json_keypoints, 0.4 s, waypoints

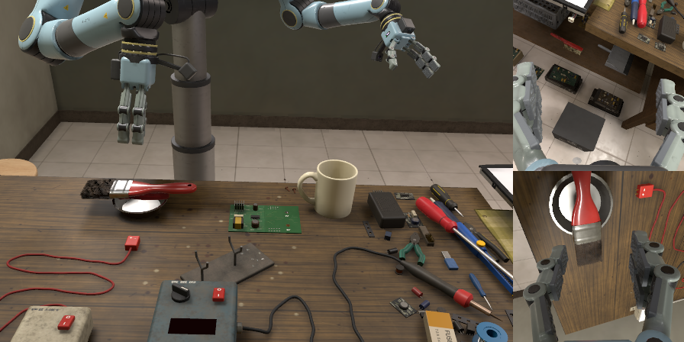R 403 -445 155, 14 -25 -96, 68 -68 27, 62. L 590 255 181, 75 -44 -50, -40 -90 19, 104. Camera 1140 -874 567, -60 62 -50, 71 71 3
{"right": {"points": [386.1, -414.8, 270.5, 374.5, -416.9, 144.1, 430.9, -472.5, 166.8]}, "left": {"points": [500.1, 307.5, 240.6, 565.3, 199.4, 192.6, 614.8, 310.6, 169.2]}}

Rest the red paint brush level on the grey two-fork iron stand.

{"right": {"points": [386.6, -415.1, 232.0, 375.1, -417.2, 105.7, 431.5, -472.8, 128.3]}, "left": {"points": [499.6, 308.0, 202.3, 564.9, 199.8, 154.4, 614.3, 311.1, 131.0]}}
